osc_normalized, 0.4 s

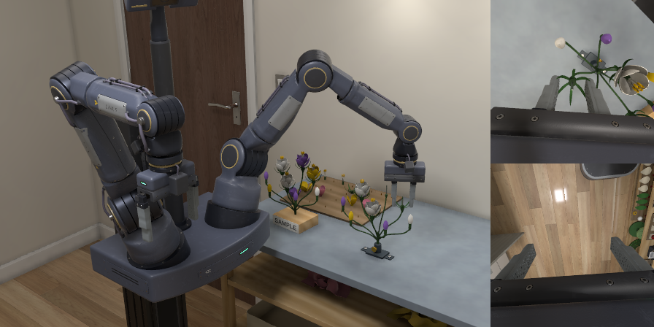R 359 -337 415, 0 0 -100, 0 100 0, 110. L 436 466 188, 0 0 -100, -86 -51 0, 37. Base. Camera 1239 -1063 973, -63 68 -36, 74 67 -4

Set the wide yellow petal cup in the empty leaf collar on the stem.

[0.000, 0.000, 0.000, 0.000, 0.000, 0.000, -1.00, 0.000, 0.001, 0.026, 0.000, 0.000, 0.000, 0.03, 0.000, 0.000, 0.000]
